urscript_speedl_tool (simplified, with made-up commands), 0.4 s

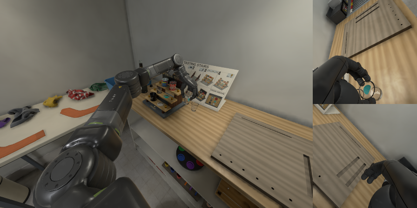R 485 276 -35, 4 100 8, 51 -9 85, 61, tips 14 9 124, 24 85 126, 6 85 125, -10 40 66, -21 39 60. L 181 354 544, 0 100 0, -87 0 50, 31, tips 15 -23 125, 24 -69 126, 6 -69 125, -10 -41 58, -21 -40 53. Base. Head 46 34. Camera 510, -2 59 80, 100 3 0

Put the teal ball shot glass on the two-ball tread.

right: speedl(in_tool([-0.001, 0.000, 0.000, 0.00, 0.00, 0.00]), a=5)
right: rq_move(91)
right: set_thumb([0.000, 0.000, 0.000])
right: set_index([0.000, 0.000, 0.000])
right: set_middle([0.000, 0.000, 0.000])
right: set_ring([0.000, 0.000, 0.000])
right: set_little([0.000, 0.000, 0.000])
left: speedl(in_tool([-0.007, 0.042, -0.131, 0.00, 0.00, -0.84]), a=5)
left: rq_move(212)
left: set_thumb([0.000, -0.003, -0.003])
left: set_index([0.000, 0.000, 0.000])
left: set_middle([0.000, 0.000, 0.000])
left: set_ring([-0.002, -0.003, -0.005])
left: set_little([0.000, 0.000, 0.000])
set_base([0.000, 0.000, 0.000])
set_head([0.00, 0.00])
